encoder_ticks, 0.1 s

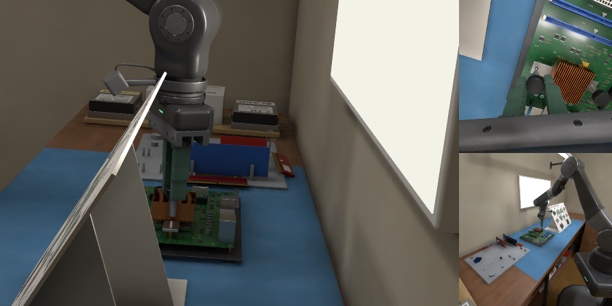R joints 47 46 72 0 62 143, 400 -465 854, 0 0 -100, 18 98 1, 22. Torso joints 379. Base. Camera -111 -1315 1171, 56 79 -26, 83 -56 7
2587,2576,2863,2052,2752,3670,22,379,0,0,2048

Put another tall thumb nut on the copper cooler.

2587,2579,2865,2052,2748,3671,9,379,0,0,2048
